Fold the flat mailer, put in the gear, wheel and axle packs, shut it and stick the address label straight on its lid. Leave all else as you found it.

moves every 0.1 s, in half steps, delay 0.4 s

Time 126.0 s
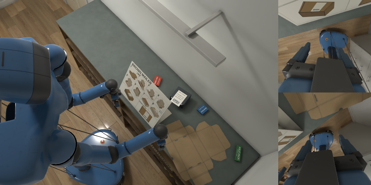C563 R524854338500600500524500403094e453820310 L450868419500600500525500403094e375826396

hold
E509501
E532504
E564508
E597513
E622516
E635518
E634517
E620515
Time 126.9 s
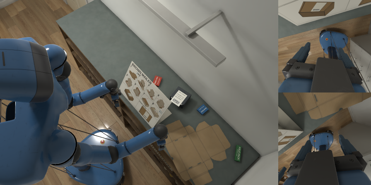C563 R524854338500600500524500403094e453820310 L450868419500600500525500403094e375826396

E592512
E557507
hold
hold
hold
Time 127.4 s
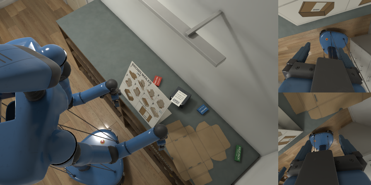C563 R524854338500600500524500403094e453820310 L450868419500600500525500403094e375826396

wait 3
E499500
E485502
E459504
E426508
E395511
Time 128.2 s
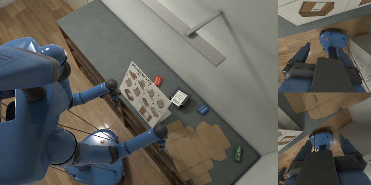C563 R524854338500600500524500403094e453820310 L450868419500600500525500403094e375826396

E373513
E364513
E370513
E389511
E419508
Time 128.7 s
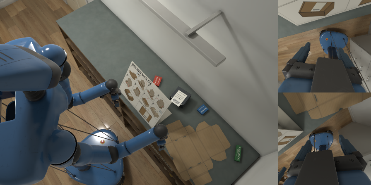C563 R524854338500600500524500403094e453820310 L450868419500600500525500403094e375826396

E453505
hold
hold
hold
hold
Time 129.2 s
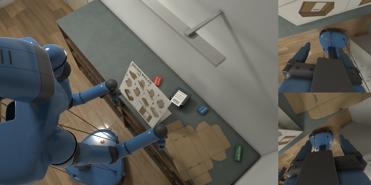C563 R524854338500600500524500403094e453820310 L450868419500600500525500403094e375826396

hold
hold
R531500475500516500476
R562500450500532500460
R574500443500536500460
R574500443500536500460
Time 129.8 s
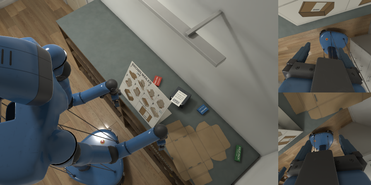C563 R524854338500600500524500403094e453820310 L450868419500600500525500403094e375826396

R572498442500536500460
R570498444500536498460
R563498446499536498460
R554498450498536500460
R536500456500536500463
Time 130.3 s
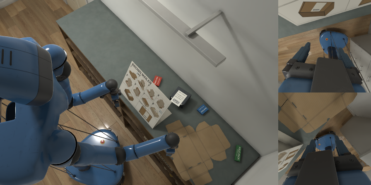C563 R543854323499600500491500400054e467813307 L450868419500600500525500403094e375826396

R518500461500536498500
R506500467500536498500
R502498468500536500500
R502498469498536500500
R502500469498536500500
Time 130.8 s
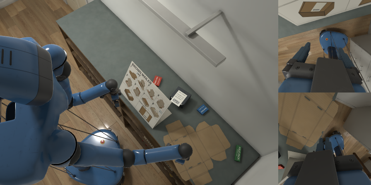C563 R555854309500600500457500409000e477806302 L450868419500600500525500403094e375826396

R502500469500536500500
R502500468500536500500
R502500468500536500500
R502500468500536500500
R502498468500536500500
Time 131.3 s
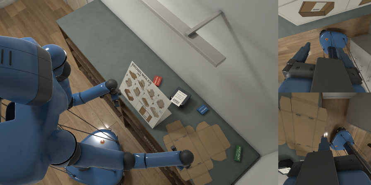C563 R556854301500600500429500430000e477806298 L450868419500600500525500403094e375826396

R502498469500536500500
R502500469500536500500
R502500469500536500500
R502500468500536500500
R502500468500536500500
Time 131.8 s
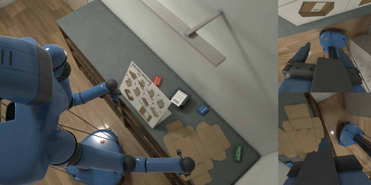C563 R557854292500600500409500459000e478806295 L450868419500600500525500403094e375826396

R502498469498536500500
R503498472498534500500
R502500482500520500500
R500500494
hold
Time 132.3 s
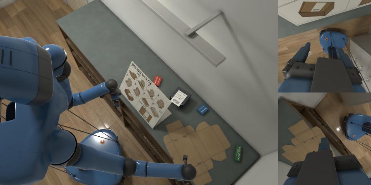C563 R557854283500600500400500493000e478805291 L450868419500600500525500403094e375826396

R500500502500500500500
hold
B500500501
B499496508
B499490522
R499500498 B498482538
B498476551
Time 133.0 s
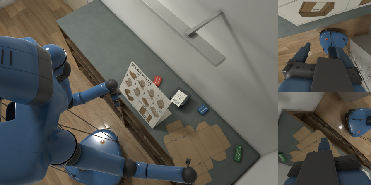C563 R558854281500600500400500502000e479804290 L450868419500600500525500403094e375826396

B497472561
B498469567
B498469568
B498470565
B498474559
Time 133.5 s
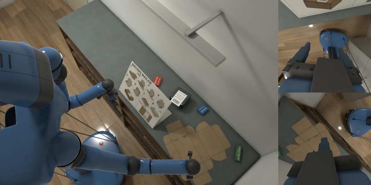C563 R566854295500600500401500489000e488805295 L441868418500600500537500407094e368826384

B498478549
R499498502 B498484536
B499491521
hold
hold
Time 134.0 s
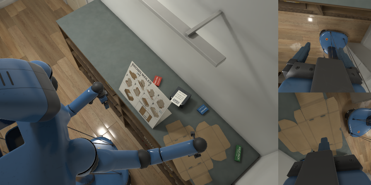C563 R576854324500600500406500465000e500805305 L425868413500600500559500419094e363826363

B500500500
R499506502e500506500 L499506502e500506500
R501518498e500518500 L501518498e500518500
R501534496e500532500 L501532496e500532500
R501546498e500540500 L501544498e498540499
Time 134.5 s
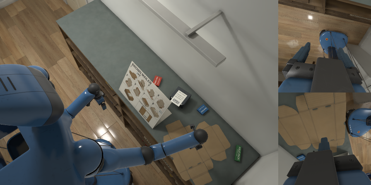C563 R577854331500600500408500460000e502805307 L422868412500600500563500422094e363826360

R499550502e500542500 L500550500e498542499
R500544503e500542500 L499546502e498540499
R499540502e500540500 L499542502e500540500
R498538499e500540500 L499538502e500540500
R498538499e500540500 L500538500e500540500
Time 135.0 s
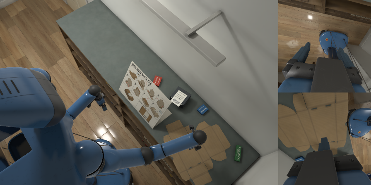C563 R578863331500600500408500460000e502813307 L422876412500600500563500422094e363834360

R501538498e500540500 L501538498e500540500
R500538500e500540500 L500538500e500540500
R500536500e500540500 L500536500e500540500
R500528500e502538501 L500528500e502540501
R500512500e502524501 L498512499e502526501
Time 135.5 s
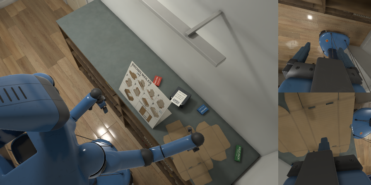C563 R577874332500600500408500460000e502824307 L422888412500600500563500422094e363845360

hold
hold
L500502500
hold
R500504500
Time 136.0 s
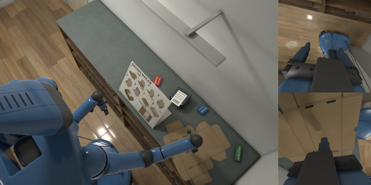C563 R578881332500600500408500460000e502832307 L422895412500600500563500422094e363853360

R500532497
R501564493
R499564494
R498542496
R479522494
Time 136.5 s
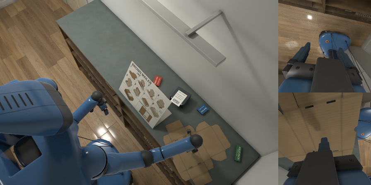C563 R578882332500600500408500460000e502832307 L422895412500600500563500422094e363853360

R453522485
R437522480
R428522478
R426522476
R428522478
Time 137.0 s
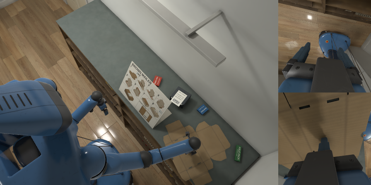C563 R575892330502600501408502460000e497836305 L421895412500600500563500422094e363853360

R447522483
R474522491
hold
hold
R486486491499498504519
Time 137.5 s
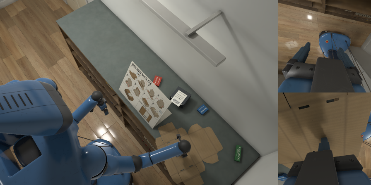C563 R560892325502600501408503460000e483845301 L421895412500600500563500422094e363853360

R479454485503496503522
R471446472512492492500
R454466455520488485523
R443478446525486482500
R442482445526484480500
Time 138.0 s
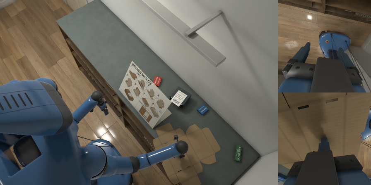C563 R557889324501600501409501459000e481846300 L422895412500600500563500422094e363853360

R442486445525484482500
R443488446525484482503
R451490452525484482500
R460494460525484482500
R473502473527482483500
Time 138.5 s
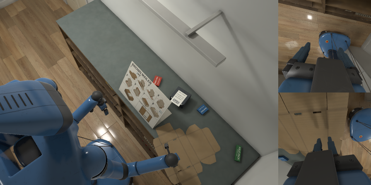C563 R544881311515596522416524451023e459854289 L422895412500600500563500422094e363853360

R487510484525484482500
R495514491525484482500
R498514493525484482500 L500500500
R498514496525484482500
R498512496526484480500
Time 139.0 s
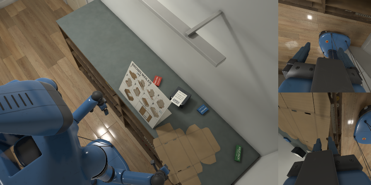C563 R533880301525584549432551448026e443855289 L422895412500600500563500422094e363853360

R499512494526484480500
R499514494525484482500
R499514494525484482500
R498514496525484482500
R498514496525484482500
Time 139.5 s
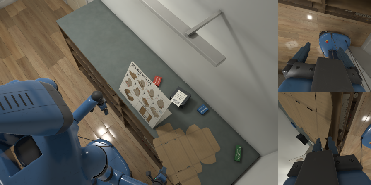C563 R532883299530563572451575455026e442855289 L422895412500600500563500422094e363853360

R498512493525484482500
R498512493525484482500
R499514494525484482500
R498514496525484482500
R498514496525484482500
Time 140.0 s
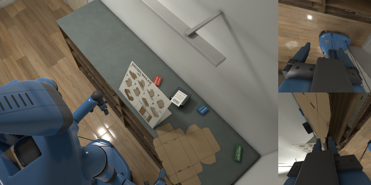C563 R532887297527538589472591469026e449855285 L422895412500600500563500422094e363853360

R499514494525484482500
R504512495524486483495
R536506503513492490500
R566502510504498498490
R571500511500500500500
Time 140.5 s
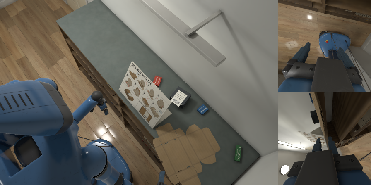C563 R531891296516510598493599491026e462853277 L422895412500600500563500422094e363853360

R555500509
R527500504
R507500501
hold
R500500500500500500484
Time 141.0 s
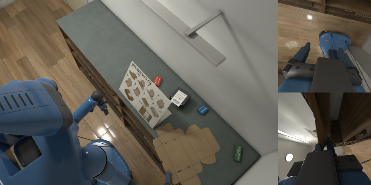C563 R544892297512500599500600500016e481845269 L422895412500600500563500422094e363853360

hold
hold
hold
hold
hold
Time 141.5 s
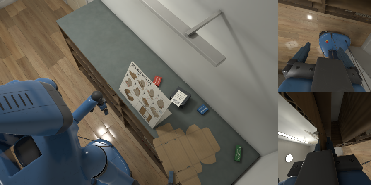C563 R546892298512500599500600500016e483844268 L422895412500600500563500422094e363853360

R500494500
R501470498503500493500
R504442495506500487500
R504422495504502488500
R503408500
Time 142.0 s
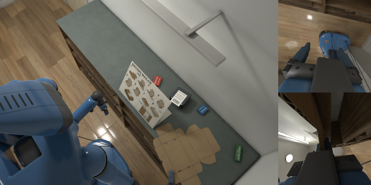C563 R547892298512500599500600500007e482844269 L422895412500600500563500422094e363853360

R502402501
R500402500
R500404500
R500404500
R499404502
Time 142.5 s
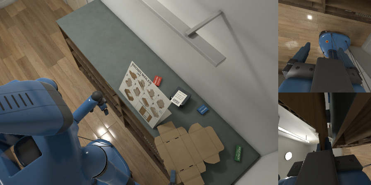C563 R548870297512498599507600501007e472849274 L422895412500600500563500422094e363853360

R496404505503498500500
R493406512503496500500
R488408518503492500500
R479418532501486498500
R473430545501482498500
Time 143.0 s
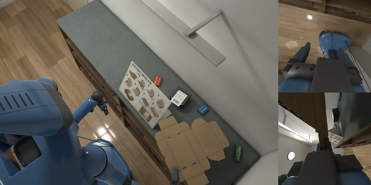C563 R547844298512497599507600502007e469851276 L422895412500600500563500422094e363853360

R466440558503476500500
R462452562503474500500
R476472539501484498500
R493490512
hold
